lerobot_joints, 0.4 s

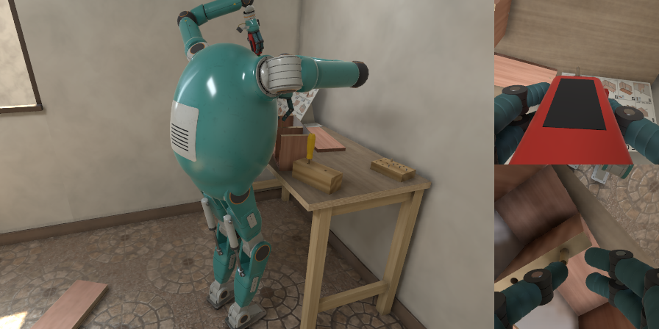R joints 89 30 -69 121 89 -93 -9, 278 15 964, -2 1 -100, -46 89 2, 13, tips 0 -16 145, 12 15 147, -12 15 146. L joints 131 94 -92 106 -71 94 115, 422 352 1230, 31 3 -95, 21 97 10, 35, tips 0 26 144, 12 -26 146, -12 -26 146. Torso joints 485. Base. Camera -680 -908 1325, 58 70 -41, 77 -64 1
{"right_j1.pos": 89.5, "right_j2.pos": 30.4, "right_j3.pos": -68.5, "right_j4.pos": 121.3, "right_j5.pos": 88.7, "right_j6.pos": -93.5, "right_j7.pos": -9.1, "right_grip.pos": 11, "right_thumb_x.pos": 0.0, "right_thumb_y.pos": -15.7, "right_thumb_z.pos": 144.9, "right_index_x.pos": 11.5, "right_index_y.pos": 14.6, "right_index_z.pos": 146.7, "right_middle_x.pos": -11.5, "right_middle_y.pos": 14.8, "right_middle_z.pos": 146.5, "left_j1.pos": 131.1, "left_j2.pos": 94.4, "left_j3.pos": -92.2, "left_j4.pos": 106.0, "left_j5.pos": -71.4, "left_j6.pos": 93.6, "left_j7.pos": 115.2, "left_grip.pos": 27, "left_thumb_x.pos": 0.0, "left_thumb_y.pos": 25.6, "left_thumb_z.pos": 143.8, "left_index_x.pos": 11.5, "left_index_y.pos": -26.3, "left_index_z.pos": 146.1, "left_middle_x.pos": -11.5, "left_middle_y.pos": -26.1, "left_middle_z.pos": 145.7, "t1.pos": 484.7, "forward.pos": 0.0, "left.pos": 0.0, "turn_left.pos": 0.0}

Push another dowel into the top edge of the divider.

{"right_j1.pos": 89.2, "right_j2.pos": 30.4, "right_j3.pos": -68.7, "right_j4.pos": 121.3, "right_j5.pos": 88.4, "right_j6.pos": -93.3, "right_j7.pos": -9.2, "right_grip.pos": 10, "right_thumb_x.pos": 0.0, "right_thumb_y.pos": -15.8, "right_thumb_z.pos": 144.9, "right_index_x.pos": 11.5, "right_index_y.pos": 14.7, "right_index_z.pos": 146.6, "right_middle_x.pos": -11.5, "right_middle_y.pos": 14.9, "right_middle_z.pos": 146.4, "left_j1.pos": 131.2, "left_j2.pos": 94.4, "left_j3.pos": -92.2, "left_j4.pos": 105.9, "left_j5.pos": -71.3, "left_j6.pos": 93.8, "left_j7.pos": 115.1, "left_grip.pos": 16, "left_thumb_x.pos": 0.0, "left_thumb_y.pos": -17.5, "left_thumb_z.pos": 119.7, "left_index_x.pos": 11.5, "left_index_y.pos": 12.7, "left_index_z.pos": 127.1, "left_middle_x.pos": -11.5, "left_middle_y.pos": 12.8, "left_middle_z.pos": 126.7, "t1.pos": 484.9, "forward.pos": 0.0, "left.pos": 0.0, "turn_left.pos": 0.0}
